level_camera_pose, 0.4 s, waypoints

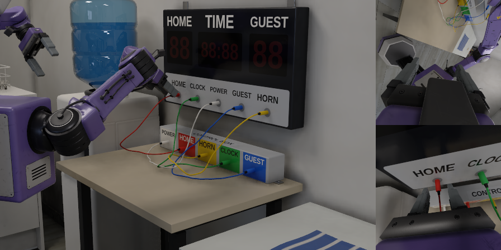R -69 280 1871, 61 64 47, 61 0 -79, 46. L -483 155 1715, 57 71 -41, 60 -70 -38, 94. Camera 1305, 0 21 98, 100 0 0
R483570718561564547561500421046 L379539679557571459560430462094

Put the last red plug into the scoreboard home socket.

R475568697563561549562500421046
